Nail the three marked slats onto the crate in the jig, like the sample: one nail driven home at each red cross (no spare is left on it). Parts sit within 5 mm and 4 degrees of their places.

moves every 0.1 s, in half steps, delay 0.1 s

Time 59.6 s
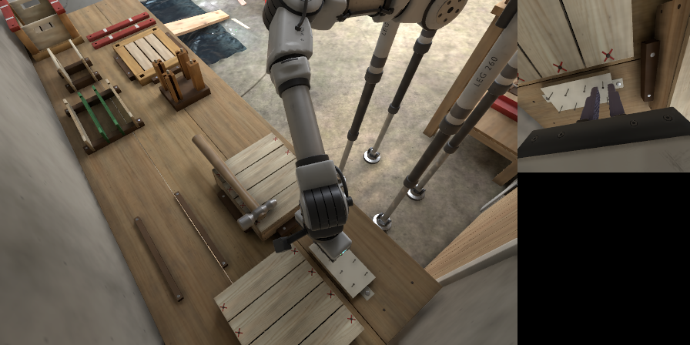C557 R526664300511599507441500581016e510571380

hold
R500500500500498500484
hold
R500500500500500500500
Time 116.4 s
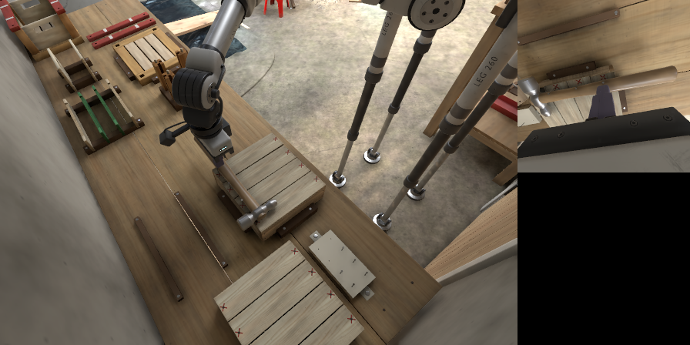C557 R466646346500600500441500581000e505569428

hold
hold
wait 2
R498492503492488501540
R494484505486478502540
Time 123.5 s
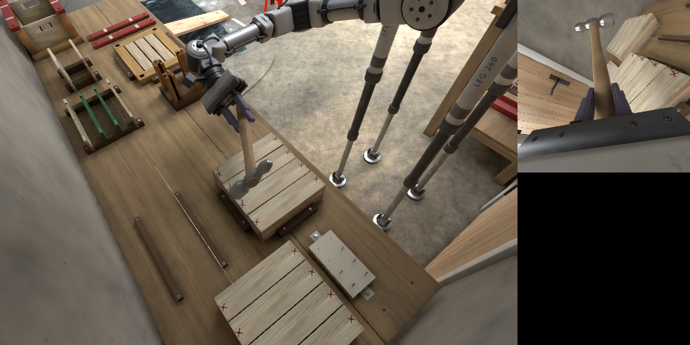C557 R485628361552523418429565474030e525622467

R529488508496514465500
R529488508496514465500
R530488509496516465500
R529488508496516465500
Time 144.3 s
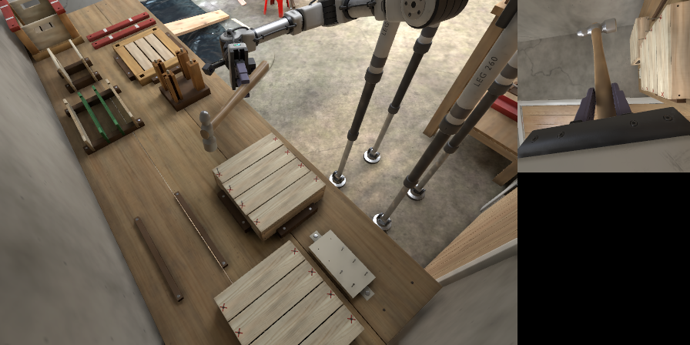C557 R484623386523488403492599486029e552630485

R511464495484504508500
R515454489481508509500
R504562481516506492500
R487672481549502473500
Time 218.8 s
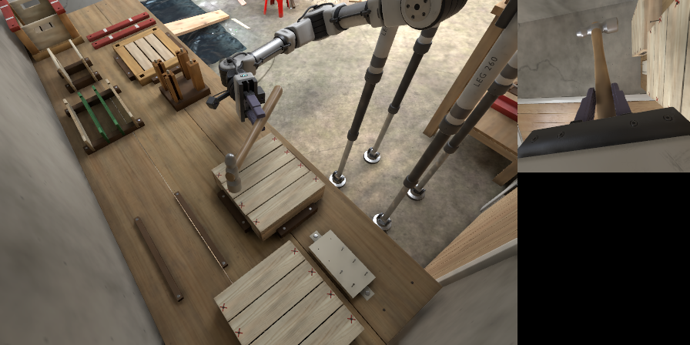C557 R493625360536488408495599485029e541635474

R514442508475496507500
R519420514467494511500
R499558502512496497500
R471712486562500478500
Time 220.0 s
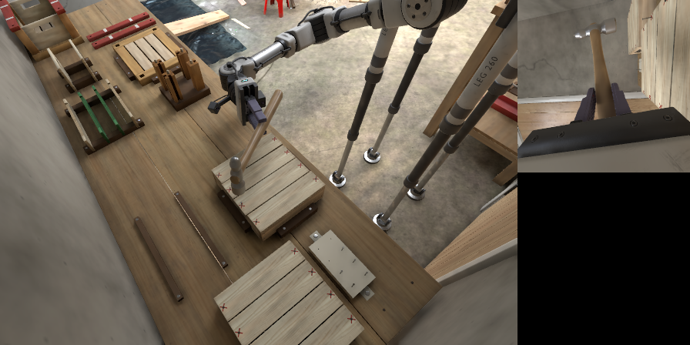C557 R493637359538495408499600495029e540636472

R524336508453500518500e516512504
R528344520450500518500e519518501
R498534506505500496500e502496504
R471704489558500478500e474472499
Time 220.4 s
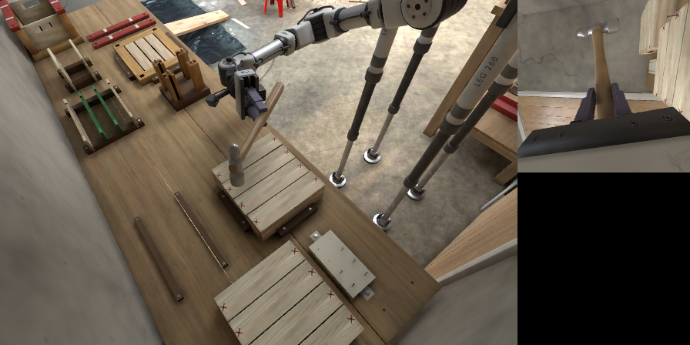C557 R495618360539481410492597476029e541637473

R476640485541500485500e478480496
R502446494484500508500e502508497
R524336508453502518500e523526499
R526344521450500518500e527532497
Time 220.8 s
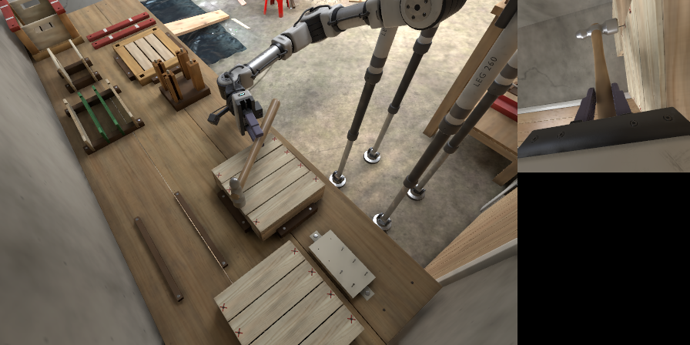C557 R492636358538494408499600493029e539635472

R500534507505500496500e506506502
R469702488558500478500e473470500
R476640485541500485500e478480496
R502446494484500508500e504508495
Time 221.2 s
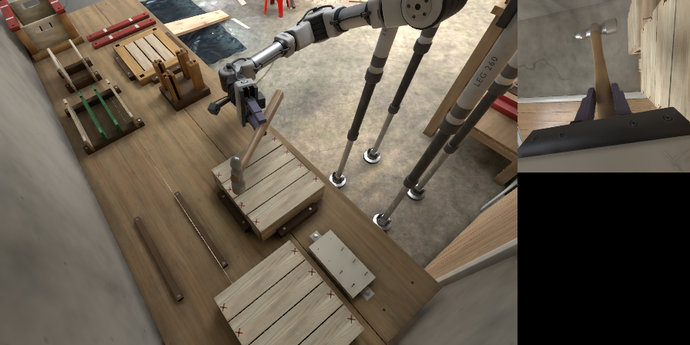C557 R493637359538495408499600494029e539635473

R525336506453502518500e524526500
R528344520450500518500e527532497
R500534507505500496500e506506502
R471702489558500478500e474472499
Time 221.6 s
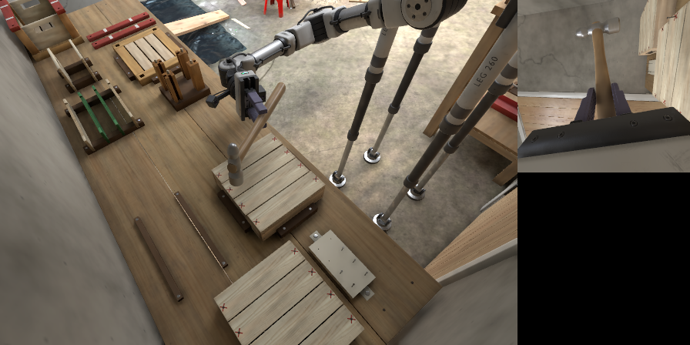C557 R495619360539481410492597476029e541637472

R476638485541500485500e478480496
R502446494485500507500e501508496
R525336506453500518500e522526501
R526344521450500518500e525530496
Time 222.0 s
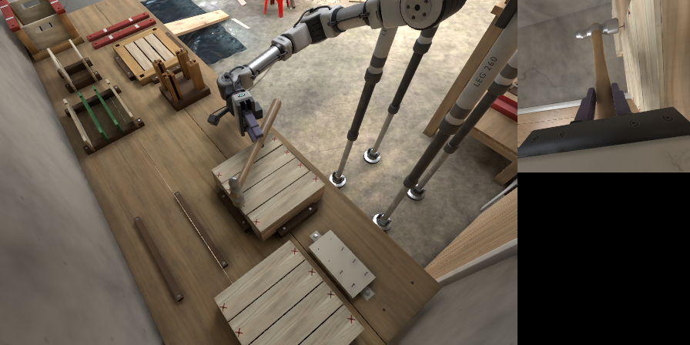C557 R492636358538495408499600494029e539635472

R497534508502500497500e507506500
R469702488558500478500e474472499
R477640484541500485500e478480496
R505446494485500507500e504508495
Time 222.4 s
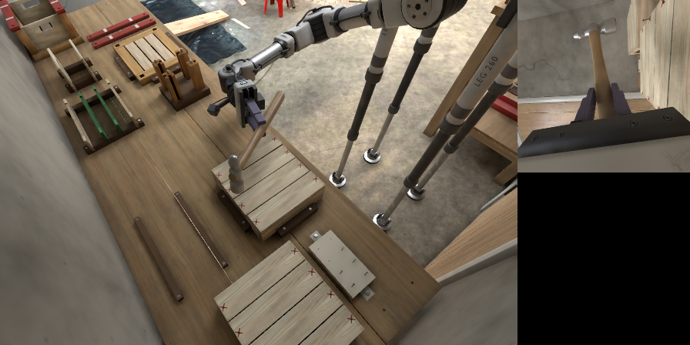C557 R492638359538495408499600494029e539635472

R524336508453502518500e523524502
R526344521450500518500e527532497
R497534508504500498500e506508499
R469702488558500478500e474472499
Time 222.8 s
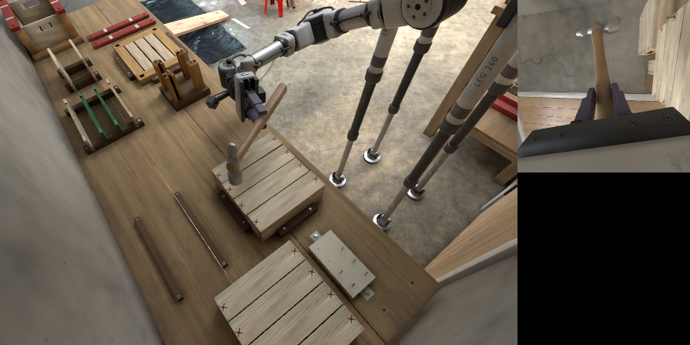C557 R495619360539481410492597476029e541638472

R477638484541500485500e478480496
R503456492486500505500e501506496
R515390496472502512500e510510503
R510416503473500510500e511516498
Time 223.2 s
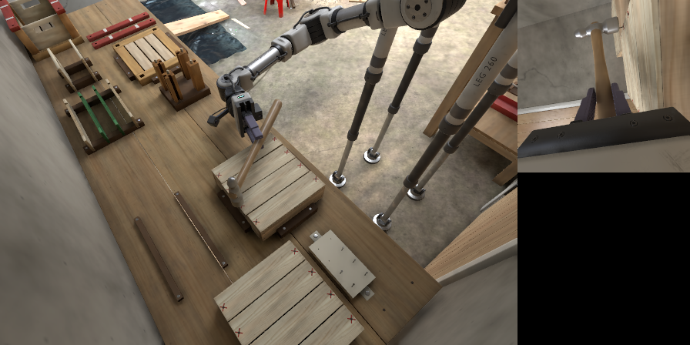C557 R492637357538495408499600494029e538635471

R503466502e507516493
R502488501492500501500e504510495
R502494501e504506498
Re502506497
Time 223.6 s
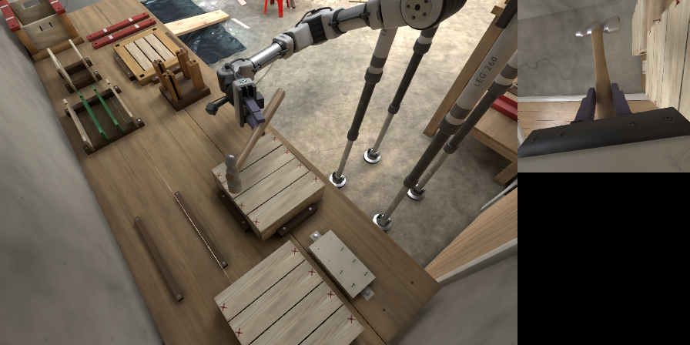C557 R493627357539487409495599483029e539637471

Re501506496
Re501506496
Re501506496
Re502506497
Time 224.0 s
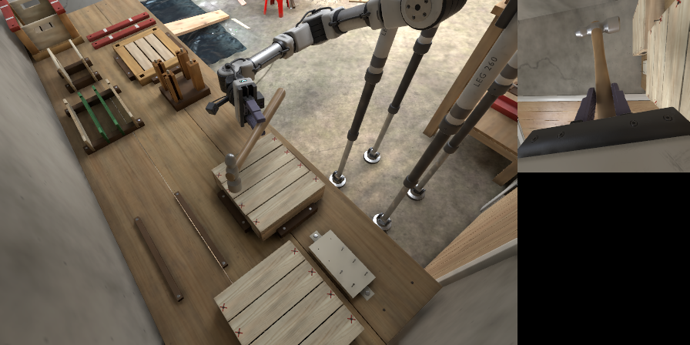C557 R493627358538486409495598483029e540637471

Re502506497
Re502506497
Re501506496
R499498502496498502500e497504493
R496496502496494502500e490502490
R492496504496492502500
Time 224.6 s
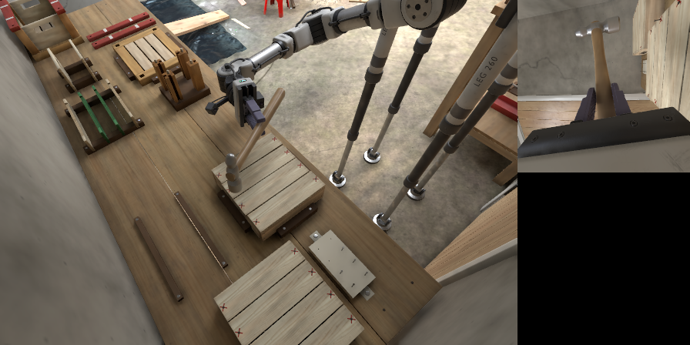C557 R493627358539486409495598483029e539637471

R488496506496488502500
R485498507496486502500
R484496508496486502500
R486496509496486502500
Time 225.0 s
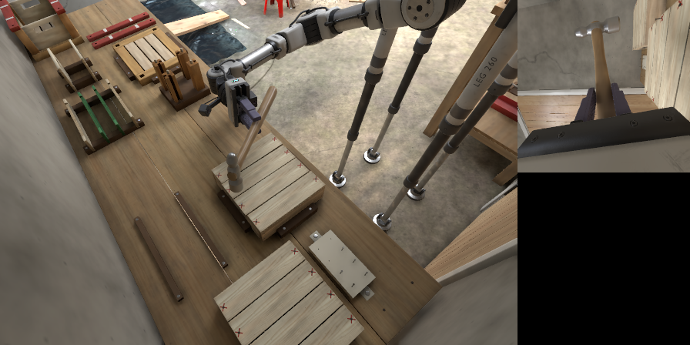C557 R491627359548487413496598482029e534635468

R487496508496488502500
R489496505496490502500
R492496504496494502500
hold
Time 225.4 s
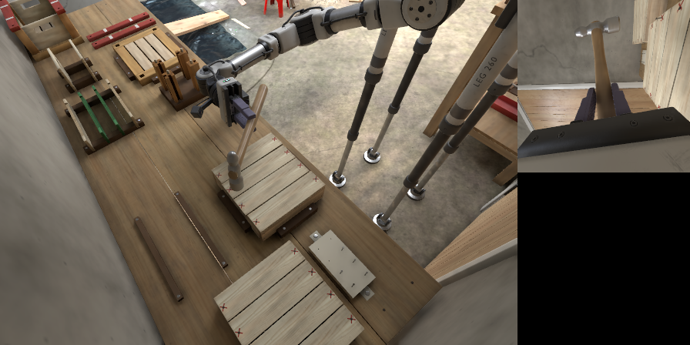C557 R488626360555487418496598482029e529632464

hold
R502496501496500499500
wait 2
R501498498
hold
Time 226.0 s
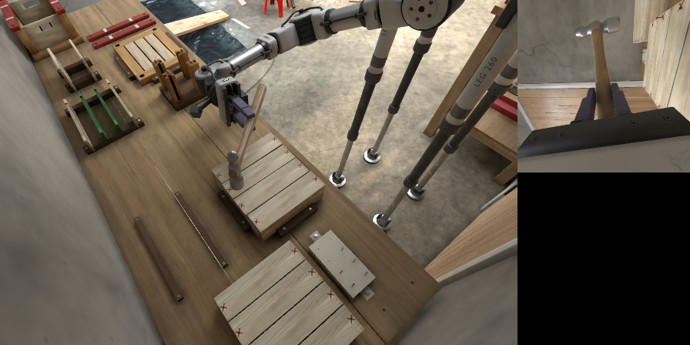C557 R488626361555487418496598482029e528632464

hold
R511444498479498502500
R518422496472498505500
R497560488515500496500
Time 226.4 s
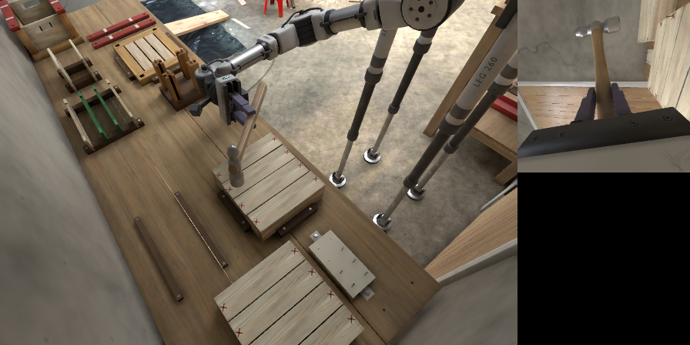C557 R489620360556481419496597475029e529632463

R470716483564500487500
R478644486541500490500
R506446492484500506500
R526332504453502511500e515500521
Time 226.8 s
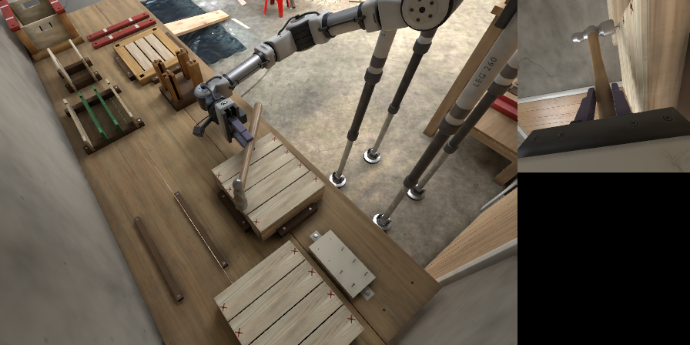C557 R486641357556495417500600494029e526633460

R526340519449500510500e516504516
R494534508504500498500e502500501
R467706491561500487500e478488479
R478640486541500490500e484492484
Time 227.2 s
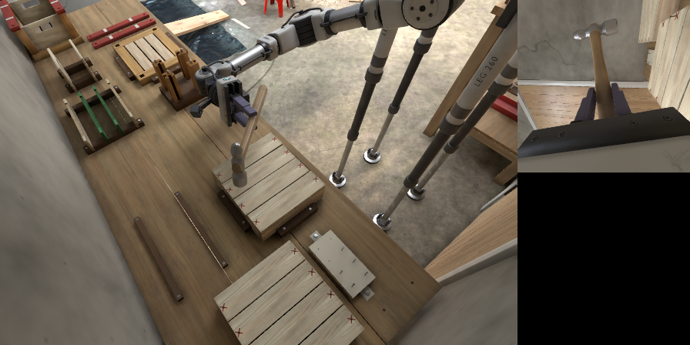C557 R488631359556489418497599485029e528632463

R507444493483500503500e504504501
R528334503456502510500e520512517
R526342516453500511500
R495534506506500499500
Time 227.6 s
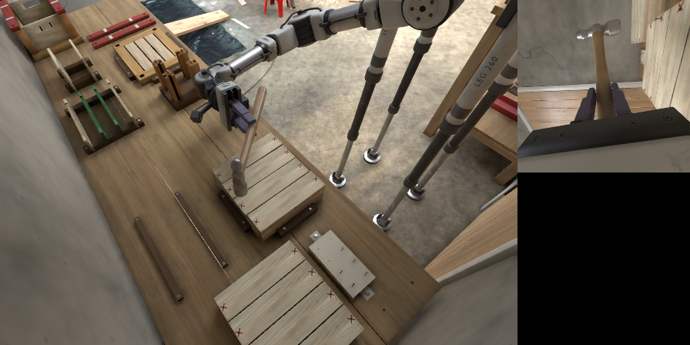C557 R489623358556486418496598480029e527631462

R469706492559500486500
R477640488541500490500
R506444492482500504500e500498503
R528334503453502511500
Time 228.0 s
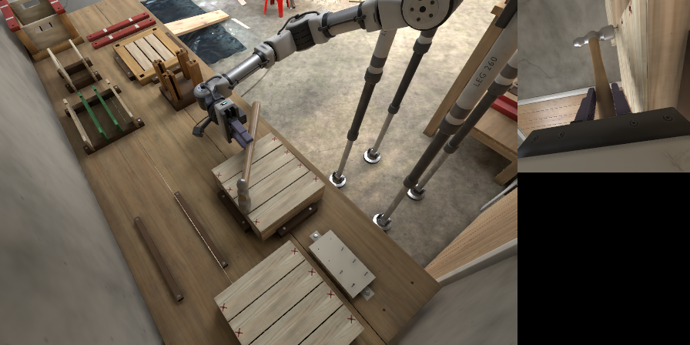C557 R486641357556497417500600496028e526633459

R527342517450500511500
R496532509504500498500
R469704492559500486500
R478640486543500489500e482490484
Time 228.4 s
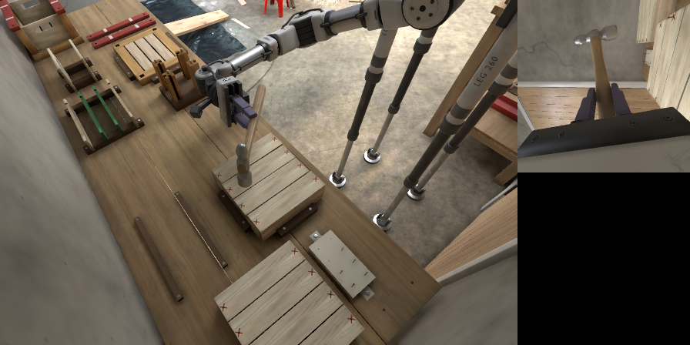C557 R488631358556491418497599487028e528633462

R506446492483500503500e500498500
R526330504449502513500e517510514
R526342519447500511500e520520510
R495536506505500496500e501506498
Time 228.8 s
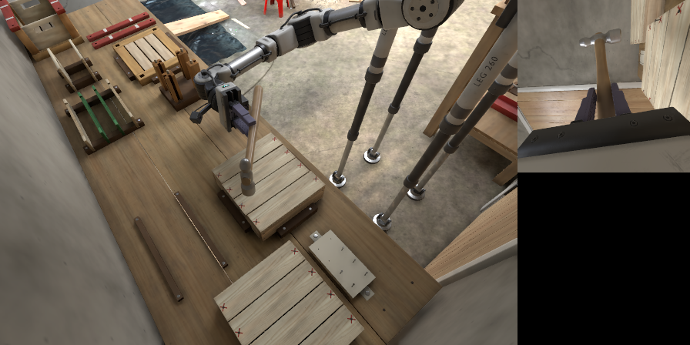C557 R489623357556486418495598479028e527632461

R467706491561500484500e478488479
R478640486541500490500e483492483
R506444492484500506500e503502500
R528330503450500511500e518512516
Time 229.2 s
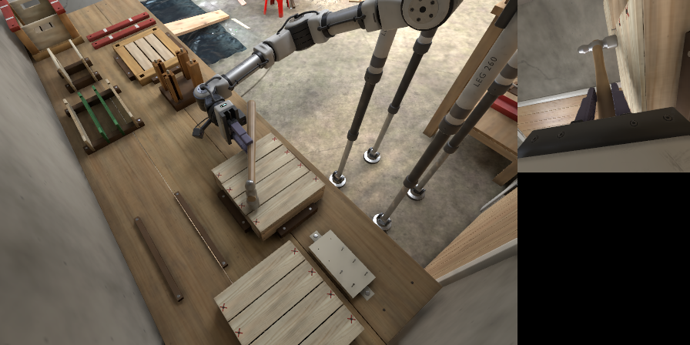C557 R486642356556498417500600497028e525632459

R527342517449500510500e521518512
R497534508505500496500e503506500
R467706494559500486500e480488480
R477640488541500490500
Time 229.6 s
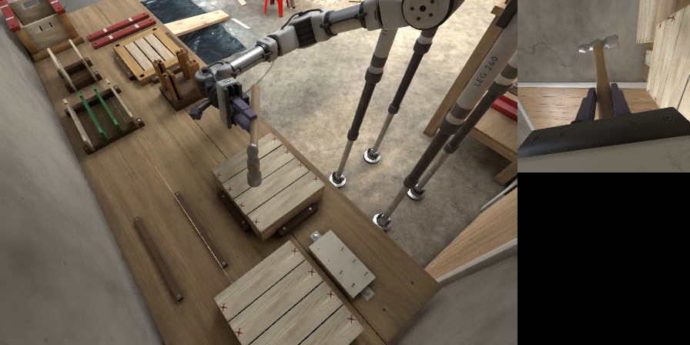C557 R488631357556491418497599487027e528633462

R504454491488500503500
R517384493467502508500
R512412501472500505500
R504466501484500501500
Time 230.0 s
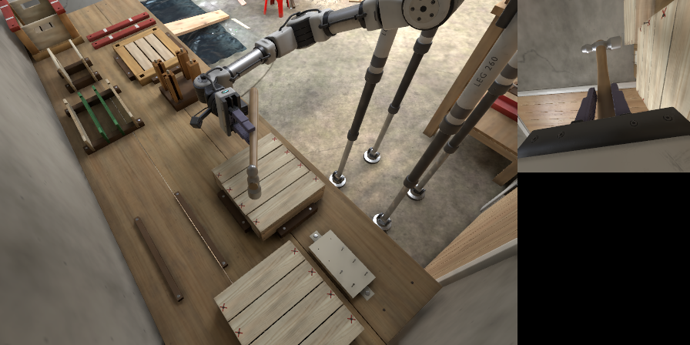C557 R488630355556491418496599486027e526632460

R502488501493500500500
R502496501
R500496500496500499500
hold
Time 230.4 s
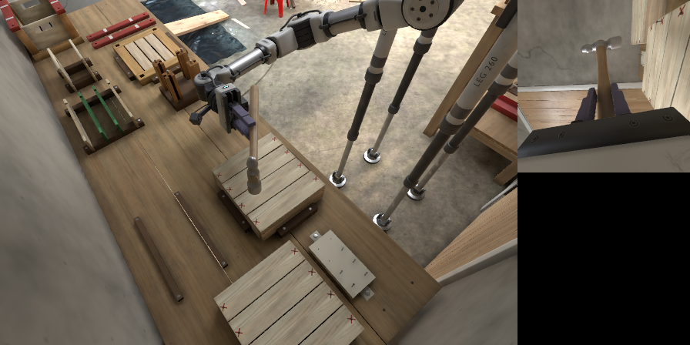C557 R488627356556488418496599483027e527633460

R500498500494500498500
hold
hold
R489506532500508500500
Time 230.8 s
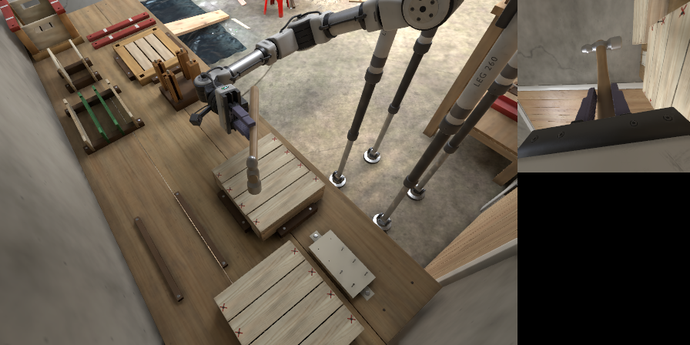C557 R488627356556487418497598482027e527633460

R479518566504518498500
R471524592507524497500
R473528596507524500500e550492561
R479542576506518512500e537492544
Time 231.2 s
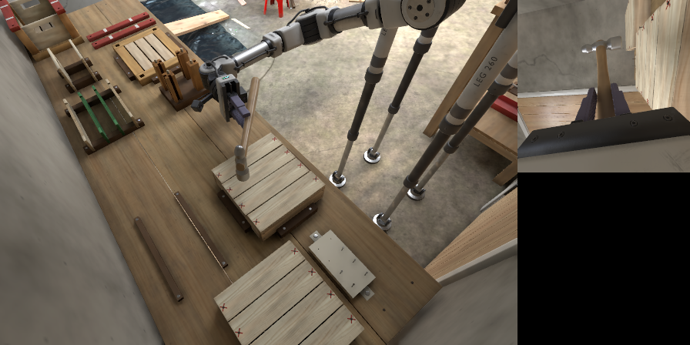C557 R484631369545491411496599488027e533634468

R487552552505510524500e524500522
R497546525505498531500e503504500
R501530508501492536500e490498493
R503512500500488537500e484492491
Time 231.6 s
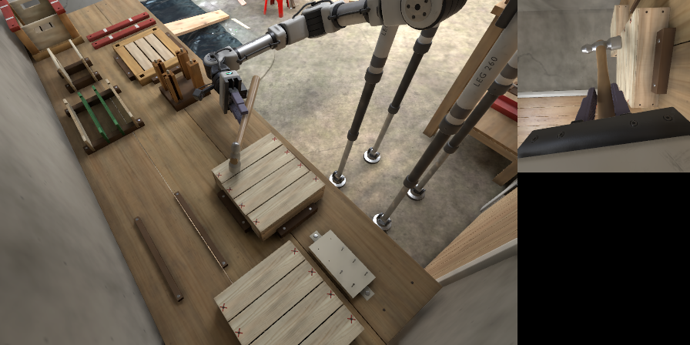C557 R481641379541504409479598494027e539632474

R503504500499488536500e483490493
R500500500499488536500
R501500498498486538500
R502500501498488538500
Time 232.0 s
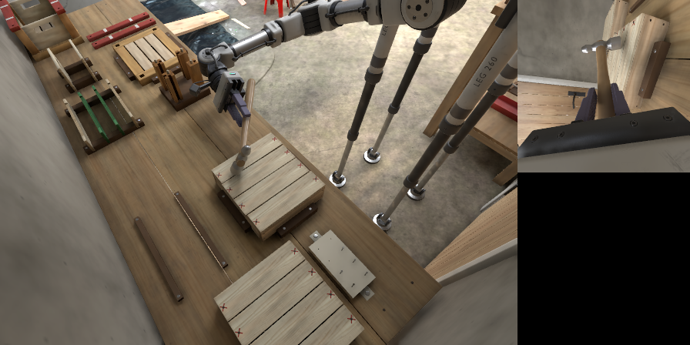C557 R481643378546517413455589493027e535629473

R502502501498488538500
R502504501496490536500
R502506501493490537500
R502506504493490537500
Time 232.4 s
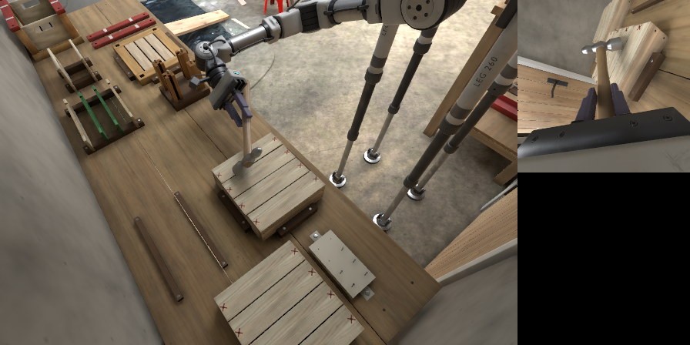C557 R482644379547529417433573488027e533627472

R502506504493490537500
R502508504494492535500
R503510502491492536500
R506510502491496536500
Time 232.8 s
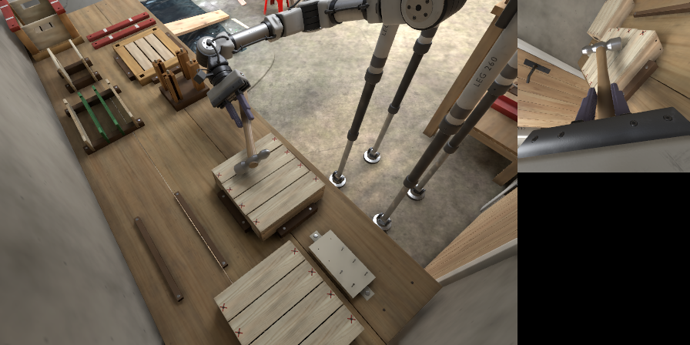C557 R482646379544540419417553481027e534627473

R509512501490498537500
R510512503492500539500
R512512501490500537500
R510514500490502537500
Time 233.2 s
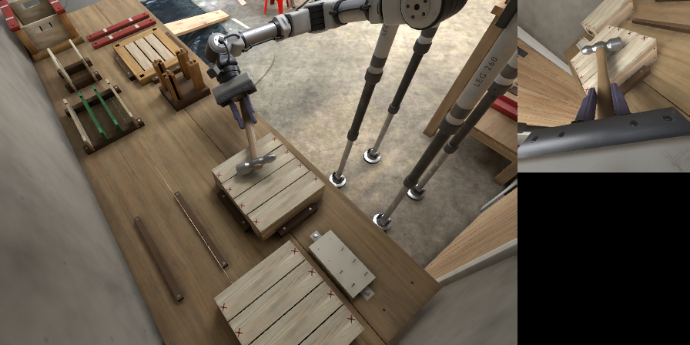C557 R484649380533547418406528478027e540630476

R509516501491502536500
R508514503492500531500
R506514502499500526520
hold
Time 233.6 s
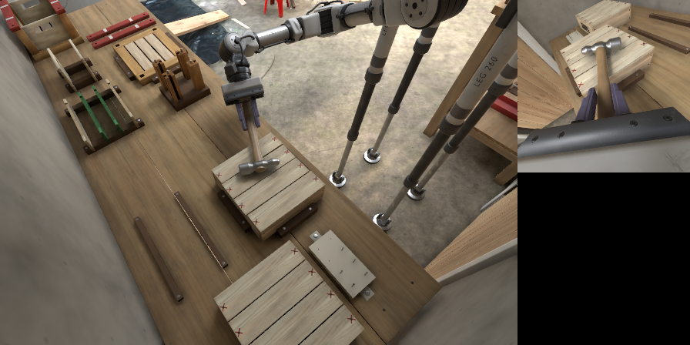C557 R485652380520549415402503479027e548636479

R503504500
R501502498500498500500
hold
R500500500
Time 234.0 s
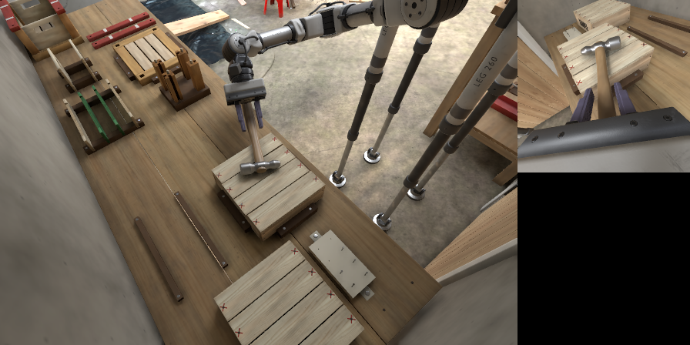C557 R486653380518551416402499479045e550637479

hold
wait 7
R500502500
hold
hold
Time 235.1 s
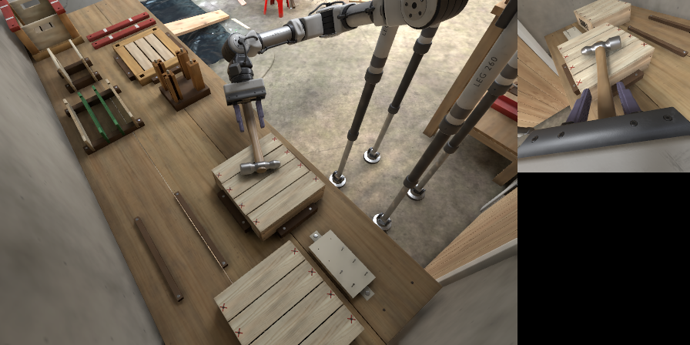C557 R486653380518551416402499479047e550637479

hold
R499502512503502500500
R497504525504504498500
R497504532506504499500
R497504532506504499500
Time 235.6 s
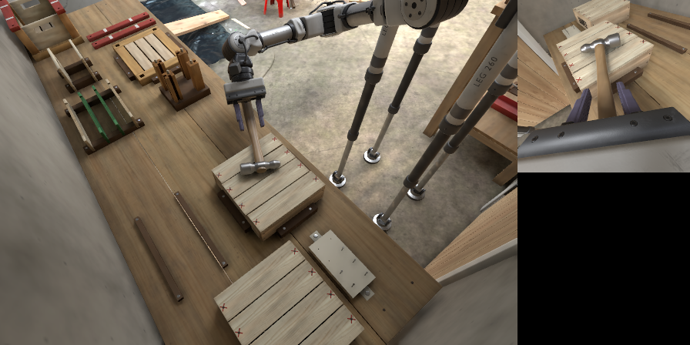C557 R485654382517552416402500480047e551637480

R498504530507504500500
R498506530506506499500
R498504530504506501500
R497504528504504501500
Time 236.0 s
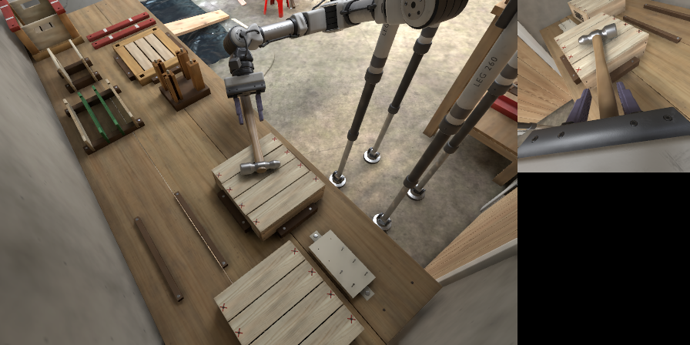C557 R485655388514555418401501483047e554635483

R497502518
hold
R500500500
R500500500500500500460
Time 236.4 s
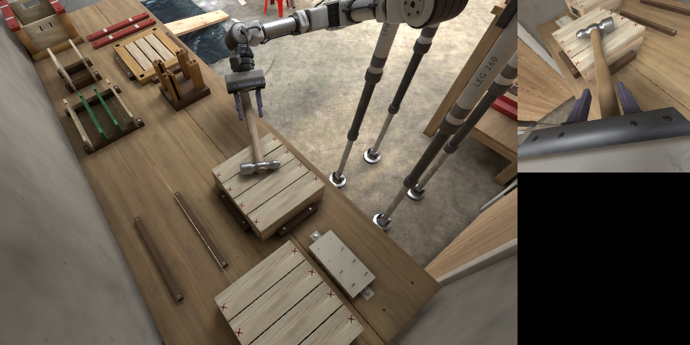C557 R484655392513557419401501485047e556634484

R500500500500500500460
R500500500500500500460
hold
R500500500500500500463
hold
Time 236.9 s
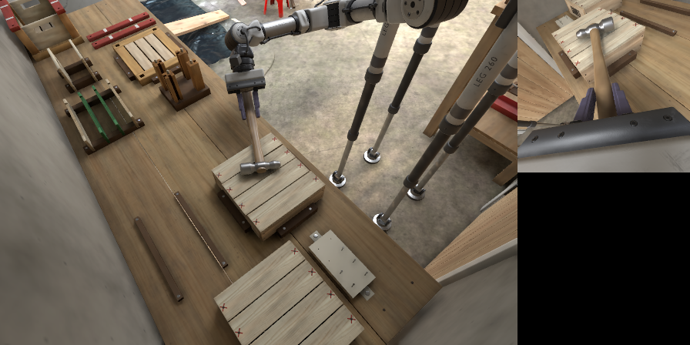C557 R484655392513557419401501485030e556634484

hold
hold
R500470500
R500438500
R502408497499502494500
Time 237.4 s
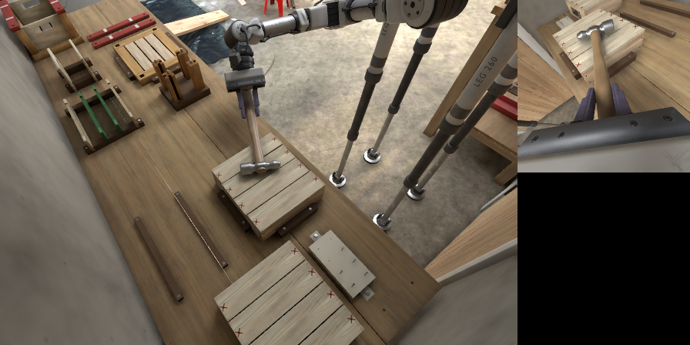C557 R484652392513558419401501485030e555633485

R505400494492502487500
R508424486489504475500
R511462481489506465500
R512486477489508460500
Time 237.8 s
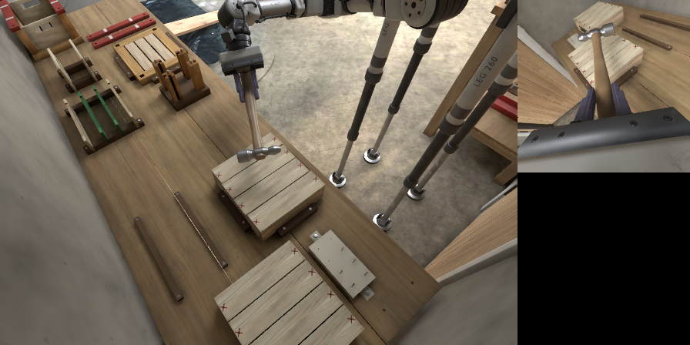C557 R485636390518555418402513487029e550625487

R513490475489508460500
R512490477489506460500
R514490478489506460500
R512490477486506461500
